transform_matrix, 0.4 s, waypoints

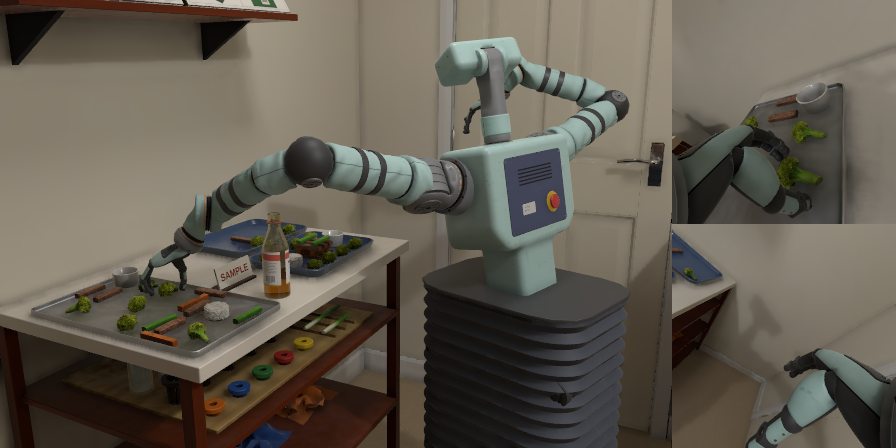R 354 -339 277, 0 0 -100, 100 0 0, 81, tips 13 -10 103, 18 89 104, 3 90 105. L 448 662 22, 19 -10 -98, -44 -90 0, 52, tips 12 -7 104, 20 -72 105, 6 -72 105. Base. Camera -819 1306 508, 72 -65 -25, -67 -74 -2
right matrix: 0.000 1.000 -0.002 0.354 1.000 0.000 0.000 -0.339 0.000 -0.002 -1.000 0.277; gripper: 0.081; thumb: 0.013 -0.010 0.103; index: 0.018 0.089 0.104; middle: 0.003 0.090 0.105
left matrix: 0.879 -0.439 0.189 0.448 -0.428 -0.899 -0.097 0.662 0.212 0.004 -0.977 0.022; gripper: 0.052; thumb: 0.012 -0.007 0.104; index: 0.020 -0.072 0.105; middle: 0.006 -0.072 0.105
base: 0.000 0.000 0.000

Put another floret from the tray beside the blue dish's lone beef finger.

right matrix: 0.000 1.000 -0.001 0.354 1.000 0.000 0.000 -0.340 0.000 -0.001 -1.000 0.277
left matrix: 0.879 -0.438 0.190 0.448 -0.428 -0.899 -0.096 0.662 0.213 0.003 -0.977 0.022; gripper: 0.033; thumb: 0.012 -0.018 0.104; index: 0.020 -0.061 0.105; middle: 0.006 -0.061 0.105
